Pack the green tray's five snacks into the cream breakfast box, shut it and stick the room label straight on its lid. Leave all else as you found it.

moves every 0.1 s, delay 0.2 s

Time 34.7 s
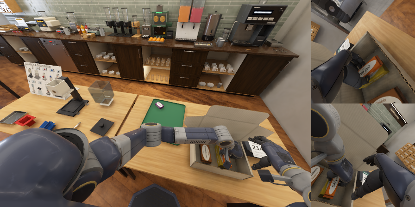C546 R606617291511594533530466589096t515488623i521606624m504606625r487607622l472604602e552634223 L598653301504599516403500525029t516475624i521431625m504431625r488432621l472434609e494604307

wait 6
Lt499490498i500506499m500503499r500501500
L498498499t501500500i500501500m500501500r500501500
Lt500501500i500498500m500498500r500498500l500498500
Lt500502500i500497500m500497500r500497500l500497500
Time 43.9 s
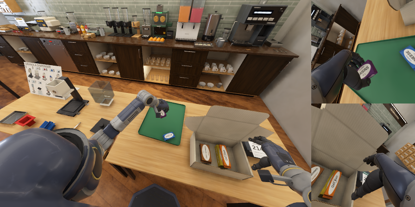C546 R607617291511594533530466589096t515488623i521606624m504606625r487607622l472604602e552634222 L510638364493598516409501457041t515483624i521427625m504427625r488427622l472431609e434617304

L501489447499508500500e497511480
L503490449499508501500
L508491453499509501500
L514492457499509500500
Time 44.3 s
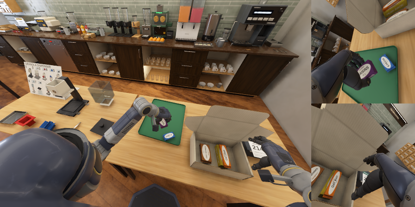C546 R607617291511594533530466589096t515488623i521606624m504606625r487607622l472604602e552634223 L511633341495598517405501469041t515483624i521427625m504427625r488427622l472431609e432622294

L521494463499509500500
L528496469500510501500
L535497475500510500500
L542498481500510500500
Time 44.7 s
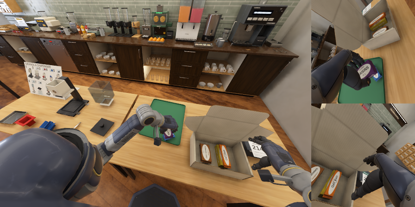C545 R607617291511594533530466589096t515488623i521606624m504606625r487607622l472604602e552634223 L519630324497598517402500482041t515483624i521427625m504427625r488427622l472431609e435625291

L547499484500510500500e527485534
L550500486500510499500e531483532
L550501487500511499500
L550500488500511499500
